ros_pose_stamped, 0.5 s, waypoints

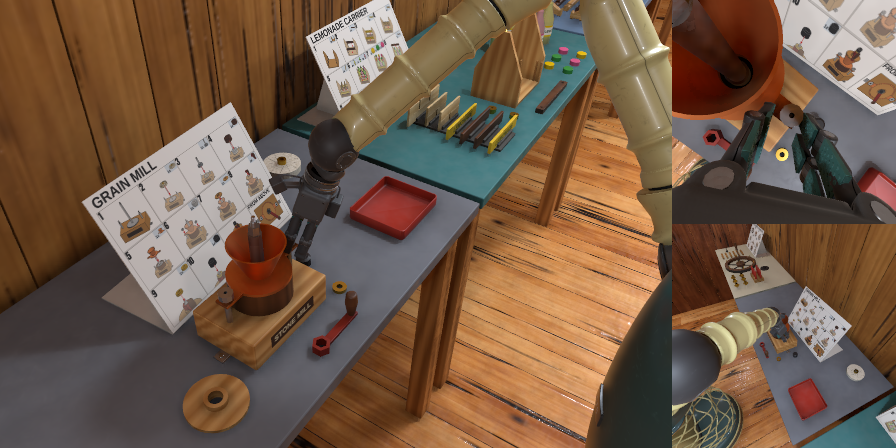R 752 -190 146, 30 5 -95, 13 -99 -1, 35. Base. Camera 398 615 903, 25 -73 -63, -95 -33 0
pose: {position: {x: 0.7518, y: -0.1900, z: 0.1465}, orientation: {x: -0.986, y: -0.061, z: -0.155, w: 0.014}}
gripper: {position: 0.0353}
base: {forward: 0.0000, left: 0.0000, turn_left: 0.000}

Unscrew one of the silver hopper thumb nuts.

pose: {position: {x: 0.7520, y: -0.1903, z: 0.1462}, orientation: {x: -0.986, y: -0.062, z: -0.155, w: 0.013}}
gripper: {position: 0.0003}
